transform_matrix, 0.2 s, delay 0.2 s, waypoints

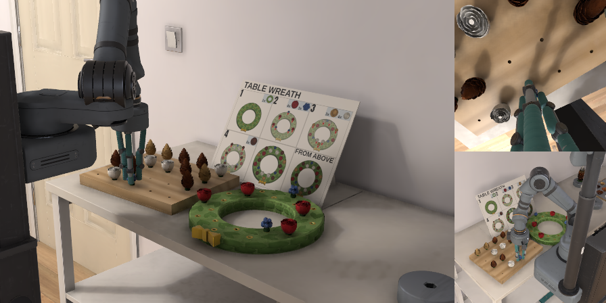R 355 77 55, 0 0 -100, 26 -96 0, 26. Camera -645 -1271 649, 68 67 -30, 70 -71 1
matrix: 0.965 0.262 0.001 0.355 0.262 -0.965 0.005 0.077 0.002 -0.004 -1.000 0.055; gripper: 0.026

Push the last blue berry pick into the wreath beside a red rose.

matrix: 0.967 0.256 -0.002 0.355 0.256 -0.967 0.005 0.063 0.000 -0.006 -1.000 0.115; gripper: 0.020
